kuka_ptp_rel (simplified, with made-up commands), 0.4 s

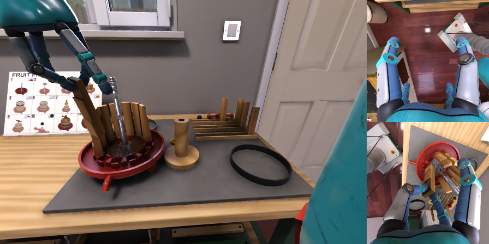R joints 119 40 -104 101 110 -76 148, 445 -114 263, 11 -20 -97, 29 -93 22, 5, tips 0 -10 122, 75 0 122, 0 9 122, -75 0 122. L joints 91 71 -51 103 -69 113 -32, 411 290 403, 0 0 -100, 0 -100 0, 126, tips 0 73 123, 73 0 123, 0 -73 123, -73 0 123. Torso joints 430. Base. Head -46 24. Camera 141 -66 297, 63 -66 -41, -72 -70 0

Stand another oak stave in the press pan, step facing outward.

R: PTP_REL {A1 -5.93, A2 -3.11, A3 -3.20, A4 -1.95, A5 -6.20, A6 4.81, A7 1.94}
R: GRIP(0.0)
L: PTP_REL {A1 -0.06, A2 0.14, A3 0.05, A4 0.07, A5 0.03, A6 -0.03, A7 -0.06}
